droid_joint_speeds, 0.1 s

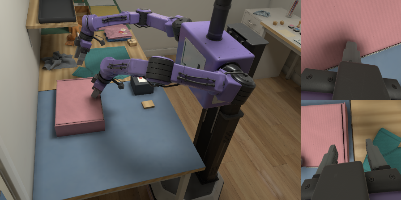R joints 70 69 115 98 -78 -90 50, 587 -374 177, 39 3 -92, 7 -100 0, 62. L joints 105 -13 56 70 83 50 -140, 539 -171 86, 37 -24 -90, -54 -84 0, 0. Torso joints 729. Base. Camera 632 825 896, -28 -71 -64, -95 31 7

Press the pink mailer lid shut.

[-0.02, 0.17, 0.01, 0.17, 0.05, 0.09, -0.07, 0.34, 0.09, 0.04, 0.04, 0.09, 0.01, 0.04, 0.00, 1.00, 0.000, 0.000, 0.000, 0.00]
